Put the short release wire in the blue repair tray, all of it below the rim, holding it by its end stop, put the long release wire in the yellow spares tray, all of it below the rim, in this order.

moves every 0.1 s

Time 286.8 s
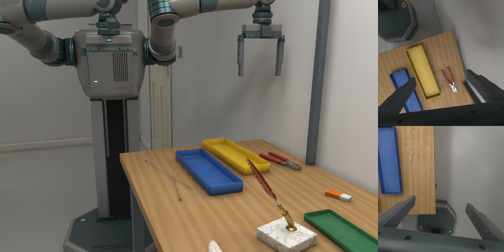C514 R444536499500600500402500481128e361476514 L565525545500600500598500519128e481468539

R499499501 L499499501500500500495
R498499501 L498500499500502500500
R496499502 L496501496500504500490
R492499502 L492504490501509500500
R487499503 L487506484501515500495
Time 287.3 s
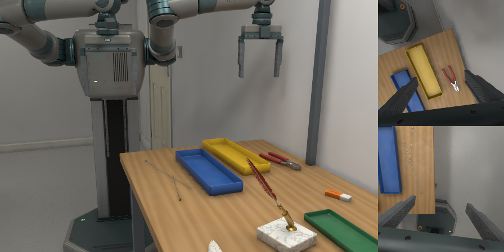C514 R443536499500600500402500481128e360476514 L563526543500600501599500512113e480469539

R482499504 L483509479501520500500
R479499505 L481510475501523500495
R477499506 L481511474502523500500
R476499506 L481511473502523499495
R476499506 L481512474502524499500
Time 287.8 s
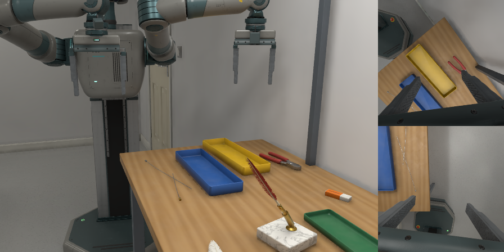C514 R434536501500600500402500481128e351476514 L556531532501600503598500479103e473472537

R476499506 L481511474501524499495
R478499505 L482511474501524500500
R481499505 L482511474501524500495
R485499504 L482512474501524499500e485507499
R489499503 L482512474501524499495
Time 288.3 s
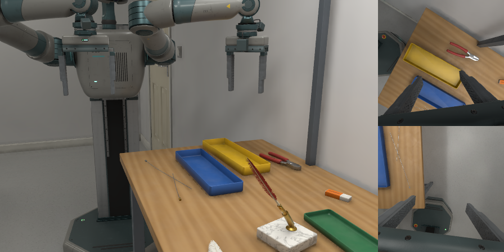C514 R426536502500600500402500481128e342476514 L548537520503600505584500446088e465476536

R493499503 L481511473501524499500
R496499502 L482511474501523499495
L482511473501523499500
L482512474501523498500
L486509479500519499500e491501501
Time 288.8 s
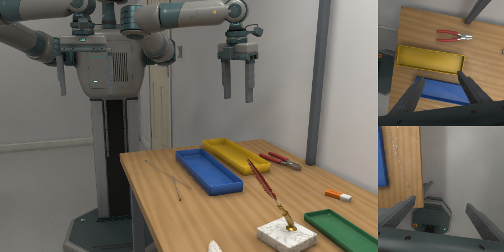C514 R424536502500600500402500481128e340476515 L541542508507600506560500420083e458479536

L491505489500511499500e496486504
Le503473507
Le506468509
Le509469509
Le511469510
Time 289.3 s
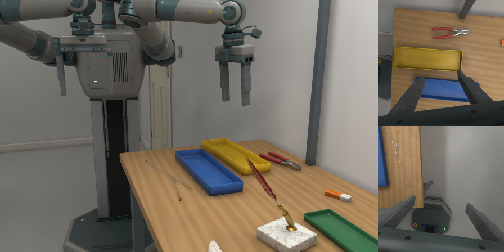C514 R424536502500600500402500481128e341477515 L539543507508600505555500417083e457469539

L500499500e512470510
Le514471511
L499499499500502500495e515473511
L494502492500508500500e511481508
L488506483500516499494e503492503
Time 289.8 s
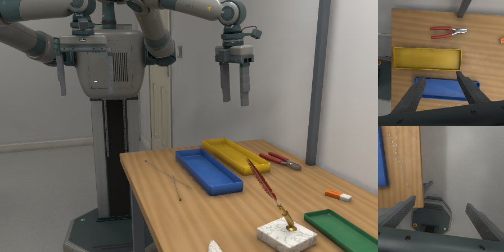C514 R424536502500600500402500481128e341477515 L538543505508600505551500414073e462456544

L483510476500521499500e497503499
L481512474500524498495e494509496
L481512473500524498500e494511495
L482512474500524498495e494511495
L483511474500524498500e496511495
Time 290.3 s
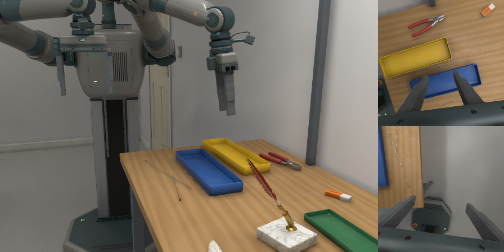C514 R424536502500600500402500481128e341476515 L531549493512599502518500402063e459458544

L483511475500524498494
L483511474500524498500
L483512474499524498495
L483512473499524499500
L483512473499524499495
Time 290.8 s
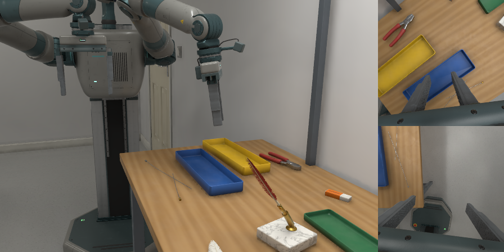C514 R424536502500600500402500481128e341476515 L524554481515599498482500402047e457462542

L483511473499523499500
L483511473499523498495
L483511473499524498500
L483511473498524498495
L482511473498524499500e508510495
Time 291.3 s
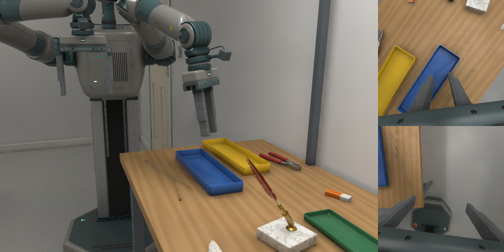C514 R424536502500600500402500481128e340476515 L516559469515598492449501414037e457466540

L482512473498524499495
L482511473498524499500
L483512473498524499495
L482511472498523499500
L482512473498524499495e507524491
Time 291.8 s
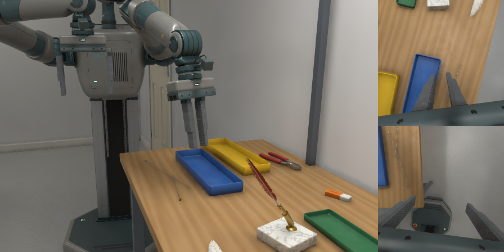C514 R424536502500600500402500481128e340476515 L509565457513598485422500437022e460471538

L481511473498524499500e507526491
L482512473498524499500e508529491
L481515473497523500500e509531491
L482519474497523500500e510536490
L485525478498520500500e511539492
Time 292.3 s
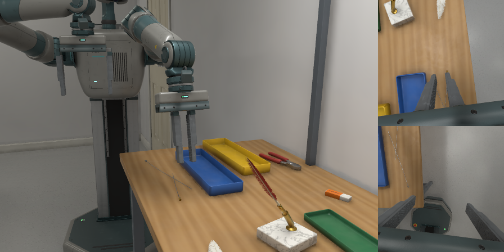C514 R424536502500600500402500481128e340476515 L501571445507597479405500468022e462481535

L487530482498517500500
L492529489499511500500
L496523495
L498512499499502500500
hold
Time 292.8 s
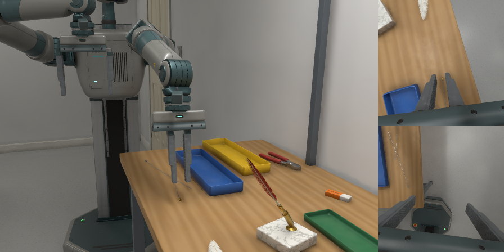C514 R424536502500600500402500481128e340476515 L498582440505597477402500480022e465492533

hold
L500499502
hold
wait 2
R500499502 L501498503
R501498503 L501497504
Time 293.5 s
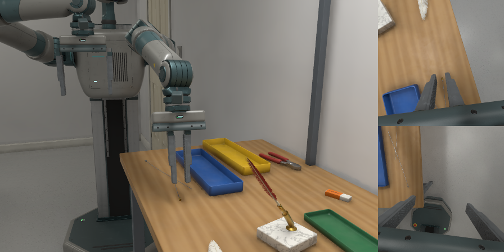C514 R424536502500600500402500481128e340476515 L498582440505597477402500480022e465492533

hold
hold
hold
hold
L499505502
L498512503500499500500
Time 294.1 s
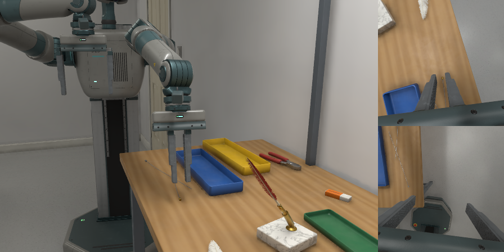C514 R424536503500600500402500481128e341476515 L498582441505597477402500480022e465492533

L497521503
L498526502
L499526502
L500522502
L500515502
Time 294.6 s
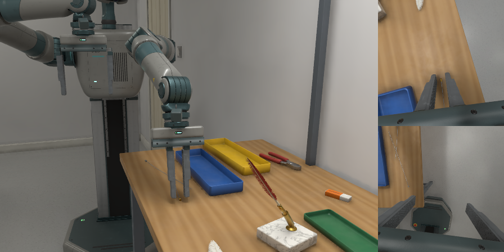C514 R424536503500600500402500481128e341476515 L498592441505597477402500479022e465498532

L500509502
L500504502
hold
hold
hold
L500500502500499500478
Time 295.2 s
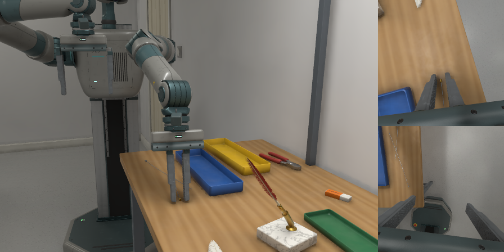C514 R424536503500600500402500481128e341476515 L497594441505597477402500479022e465500532

hold
hold
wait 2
L500495502
L500488502
L500475502
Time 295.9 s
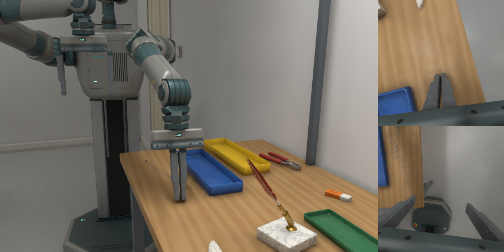C514 R424536503500600500402500481128e341476515 L498593441505597477402500478005e465499532

L500465502
L500458502
L500459502
L500466502
L500475502
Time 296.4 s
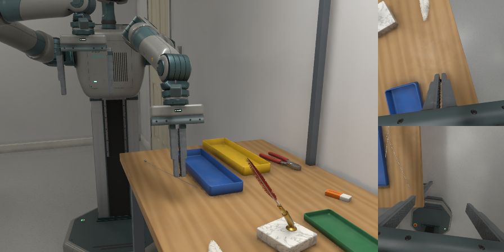C514 R424536503500600500402500481128e341476515 L497577441505597477402500478005e462490534

L500486502
hold
hold
hold
hold
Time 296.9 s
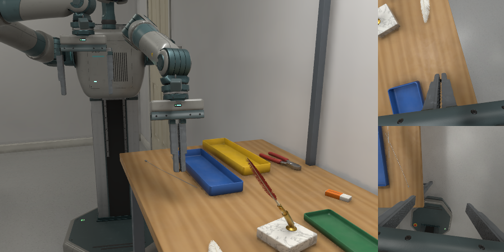C514 R424536503500600500402500481128e341476515 L497575441505597477402500478005e462488534

hold
hold
hold
hold
hold
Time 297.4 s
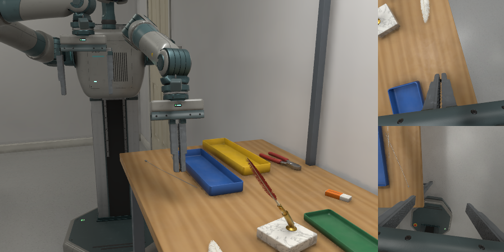C514 R424536503500600500402500481128e341476515 L497575441505597477402500478005e462488534

hold
L505498507
L511498512500498500500
L521498522499496500500
L529498531500493500500
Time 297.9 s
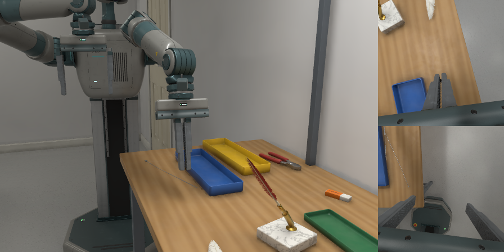C514 R424536503500600500402500481128e341476515 L502575445506597477403500475005e461485534

L537497539500492500500
L542498543501491500500
L543501543500491500500
L541505541501491500500
L532513534501492500500
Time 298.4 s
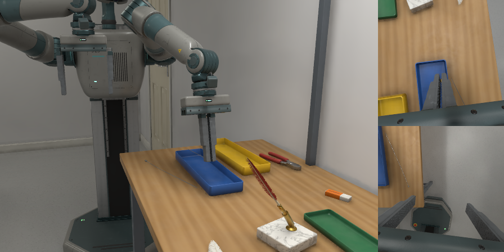C514 R424536503500600500402500481128e341476515 L519576463508597477407499463005e462475537

L523520525
L513529514500497499500
L506534507
L501533502
L500527501
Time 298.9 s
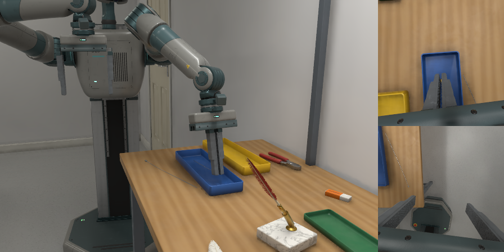C514 R424536503500600500402500481128e341476515 L523589467510597478409500460005e464480535

L500518501
L500512501
hold
L500502501
hold
hold
